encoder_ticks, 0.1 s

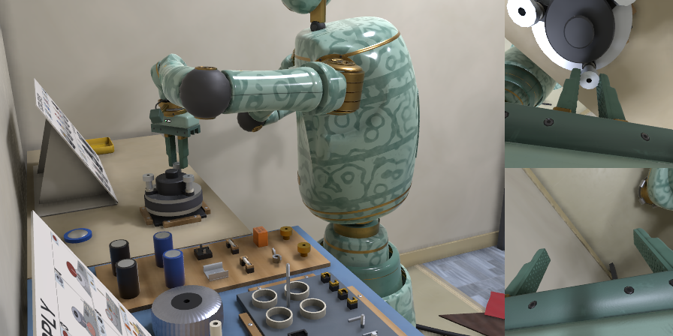R joints 57 22 123 126 83 131 -22, 34 -523 752, -2 -1 -100, 0 100 -1, 110. L joints 109 39 -94 115 129 -106 -13, 456 142 928, 0 0 -100, 85 -53 0, 23. Torso joints 237. Base. Camera 269 1375 1328, 1 -95 -32, -100 0 -3
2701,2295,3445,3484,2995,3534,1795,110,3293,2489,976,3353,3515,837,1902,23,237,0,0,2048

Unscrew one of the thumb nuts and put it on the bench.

2703,2297,3445,3485,2992,3535,1792,110,3344,2483,918,3352,3516,886,2199,0,236,0,0,2048
